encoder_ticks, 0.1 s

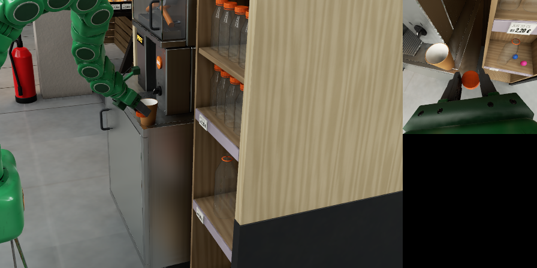R joints -42 10 20 33 31 -15 129, 601 351 385, 66 25 -71, 37 -93 1, 40. Camera 157 -1245 1052, 35 84 -42, 93 -37 3
1572,2163,2277,2429,2405,1875,3516,40

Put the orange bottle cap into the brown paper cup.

1544,2157,2246,2416,2419,1909,3511,35
